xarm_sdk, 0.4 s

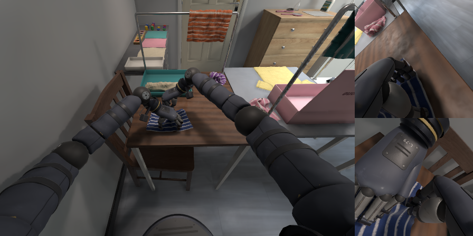R 654 -3 828, 0 1 -100, 7 100 1, 0, tips 13 43 125, 21 52 126, 2 51 126, -12 46 122, -27 49 109. L 557 2 797, 0 0 -100, 6 100 0, 69, tips 15 -5 125, 21 -89 125, 4 -89 125, -13 -90 121, -27 -90 109. Base. Head -4 48. Camera 129 -6 1346, 67 -5 -74, -7 -100 0
right.set_servo_cartesian([654.4, -3.2, 827.9, 179.2, 0.1, 175.9])
right.set_gripper_position(0)
right.move_thumb(13.2, 42.8, 124.9)
right.move_index(21.2, 51.7, 126.1)
right.move_middle(1.6, 51.0, 126.0)
right.move_ring(-12.1, 46.5, 121.8)
right.move_little(-27.1, 49.4, 109.4)
left.set_servo_cartesian([557.4, 2.1, 797.2, -179.7, -0.2, 176.3])
left.set_gripper_position(615)
left.move_thumb(14.7, -4.7, 124.6)
left.move_index(21.0, -89.0, 125.0)
left.move_middle(4.0, -89.3, 125.1)
left.move_ring(-12.8, -89.7, 121.4)
left.move_little(-26.9, -89.8, 109.0)
base.move(0.0, 0.0, 0.0)
head.move(-4.1, 48.0)

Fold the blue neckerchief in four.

right.set_servo_cartesian([654.5, -3.4, 827.8, 179.2, 0.1, 175.9])
right.move_thumb(21.0, 85.1, 99.8)
right.move_index(18.6, 26.5, 113.0)
right.move_middle(4.7, 37.5, 119.0)
right.move_ring(-12.0, 46.4, 121.8)
right.move_little(-27.2, 49.4, 109.4)
left.set_servo_cartesian([557.8, 2.2, 794.5, -179.8, -0.1, 176.3])
left.set_gripper_position(596)
left.move_thumb(14.8, -7.0, 124.5)
left.move_index(21.0, -86.0, 125.0)
left.move_middle(3.9, -88.3, 125.1)
left.move_ring(-12.8, -85.7, 121.4)
left.move_little(-27.9, -87.3, 109.0)
